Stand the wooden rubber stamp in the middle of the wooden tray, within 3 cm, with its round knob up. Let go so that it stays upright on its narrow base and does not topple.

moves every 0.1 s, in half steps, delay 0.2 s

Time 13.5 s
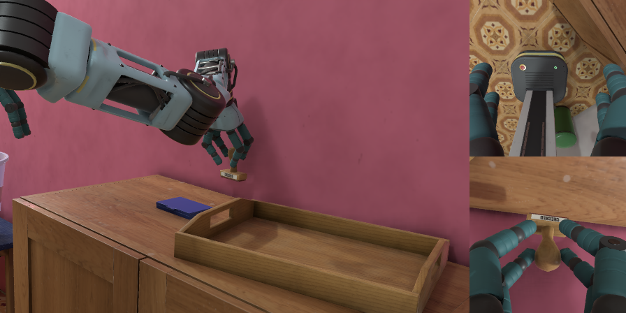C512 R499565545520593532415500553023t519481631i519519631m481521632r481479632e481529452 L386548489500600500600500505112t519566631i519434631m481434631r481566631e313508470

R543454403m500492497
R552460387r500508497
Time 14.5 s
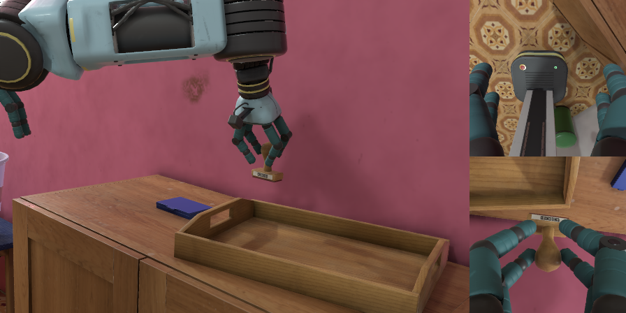C512 R517556505521592532415501552023t519481631i519519631m481521631r481479631e501494411 L386548489500600500600500505112t519566631i519434631m481434631r481566631e313508470

R557528374
R554538377m500489497
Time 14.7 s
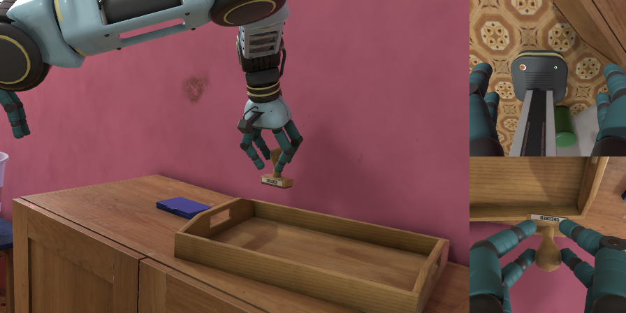C512 R521557495521592533415501552023t519481631i519519631m481521631r481479631e498484404 L386548489500600500600500505112t519566631i519434631m481434631r481566631e313508470

R550546383r500510497
R542554399r500511497
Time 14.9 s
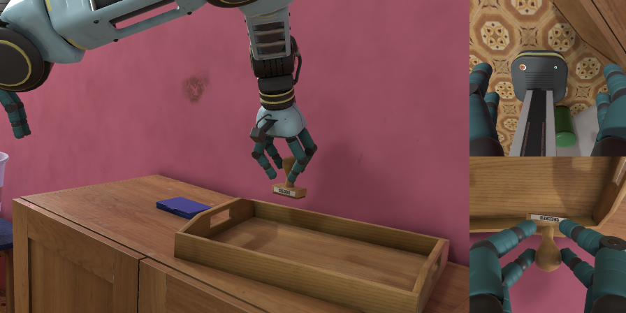C512 R526559484520592533415500552023t519481631i519519631m481521632r481479631e495480397 L386548489500600500600500505112t519566631i519434631m481434631r481566631e313508470

R534560418m500489496
R523558444m500488496
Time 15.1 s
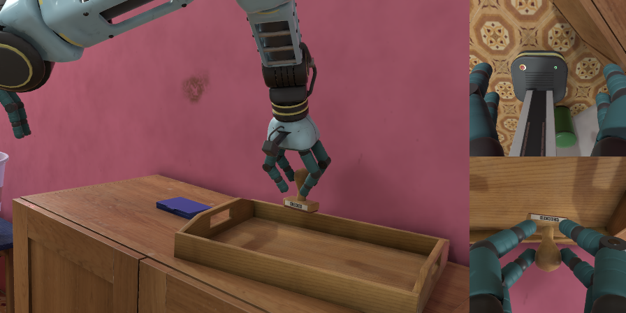C512 R531563474520592533415500553023t519481631i519519631m481521632r481479631e494478392 L386548489500600500600500505112t519566631i519434631m481434631r481566631e313508470

R514550466
R506540483r500512497
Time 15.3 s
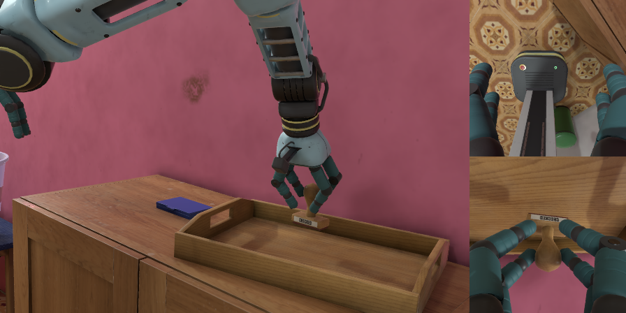C512 R534568467520592532415500553023t519481631i519519631m481521632r481479631e493479389 L386548489500600500600500505112t519566631i519434631m481434631r481566631e313508470

R499530492m500488496
R497522497
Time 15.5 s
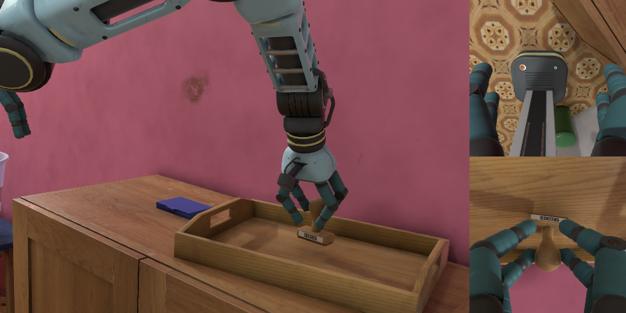C512 R536573463520593532415500553023t519481631i519519631m481521631r481479631e494480389 L386548489500600500600500505112t519566631i519434631m481434631r481566631e313508470

R499514498
R499508498r500513496
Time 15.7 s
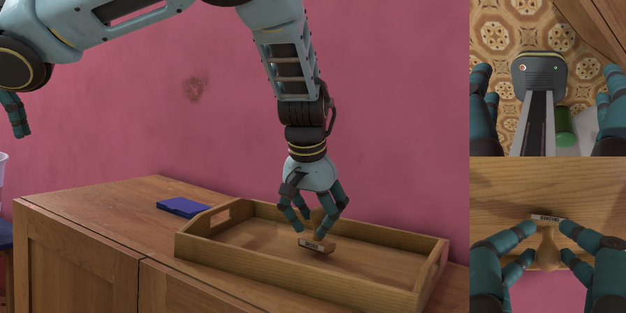C512 R536576462520593532415500553023t519481631i519519631m481521631r481479631e494481390 L386548489500600500600500505112t519566631i519434631m481434631r481566631e313508470

Rm500487496
hold
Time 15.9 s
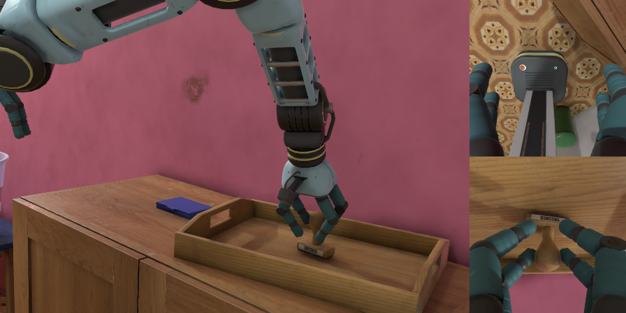C512 R536578462520593532415500553023t519481631i519519631m481520631r481479632e495481390 L386548489500600500600500505112t519566631i519434631m481434631r481566631e313508470

hold
Rt500494500i500506500m500493497r500507497
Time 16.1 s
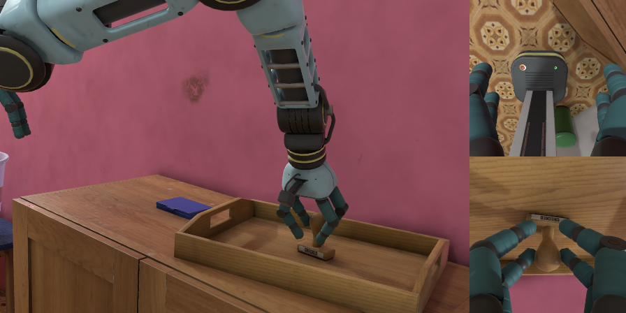C512 R536578462520593532415500553023t519481631i519519631m481520631r481479632e495482391 L386548489500600500600500505112t519566631i519434631m481434631r481566631e313508470

Rt500492500i500508500m500496497r500504497
Rm500498497r500503497
Rm500498498r500502498
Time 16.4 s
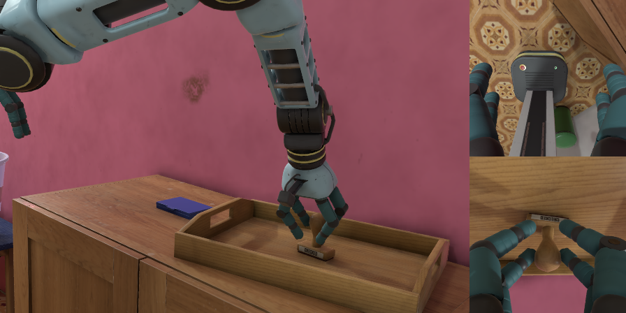C512 R536578462520593532415501553025t519479631i519521631m481521631r481479631e495482391 L386548489500600500600500505112t519566631i519434631m481434631r481566631e313508470

Rm500499499r500501499
Rm500500499r500500499
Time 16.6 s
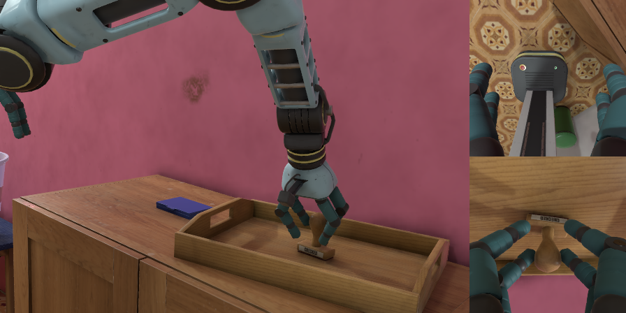C512 R536578462520593532415501553036t519474631i519526631m481521630r481479630e495482391 L386548489500600500600500505112t519566631i519434631m481434631r481566631e313508470

R497496499t500495500i500505500m500506500r500494500
R496484495t500487500i500513500m500517501r500483501
R494470490m500518501r500483501
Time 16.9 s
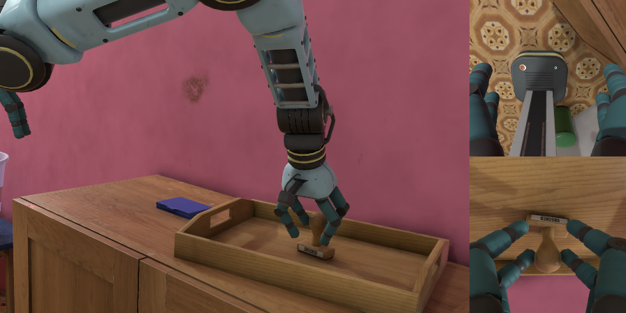C512 R536578462520593532415500553038t519473631i519527631m481522629r481478630e495482391 L386548489500600500600500505112t519566631i519434631m481434631r481566631e313508470

R490448485m500513501
R488428481
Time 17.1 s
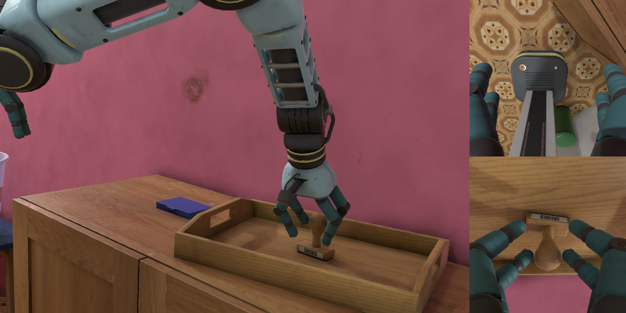C512 R536578462520593532415501553048t519467631i519532631m481528630r481472630e495481390 L386548489500600500600500505112t519566631i519434631m481434631r481566631e313508470

R487412479
R488402481r500499501e465466462
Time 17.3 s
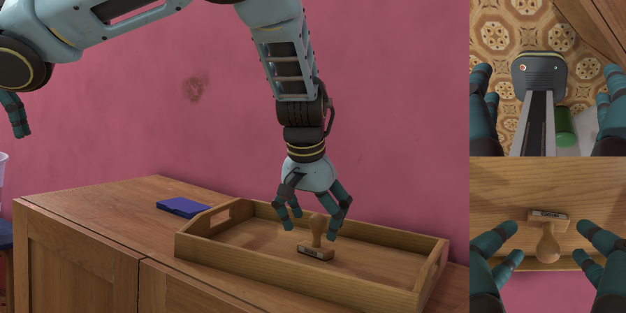C512 R535574461520593532415501553062t519460631i519539631m481538631r481462631e493479388 L386548489500600500600500505112t519566631i519434631m481434631r481566631e313508470

R490408487
R493422492
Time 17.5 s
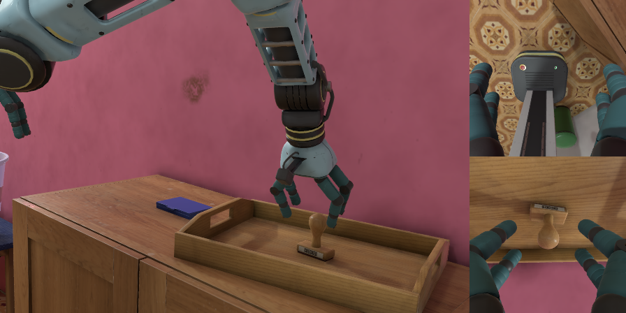C512 R535567460521593532415501553064t519460631i519540631m481540631r481460630e491477385 L386548489500600500600500505112t519566631i519434631m481434631r481566631e313508470

R494450496
hold
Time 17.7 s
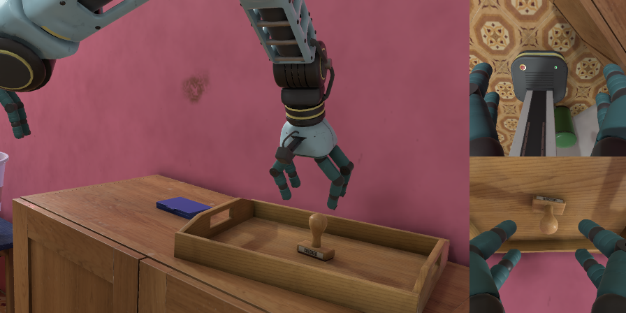C512 R534559458521592532415501553064t519460631i519540631m481540631r481460631e488474382 L386548489500600500600500505112t519566631i519434631m481434631r481566631e313508470

hold
hold
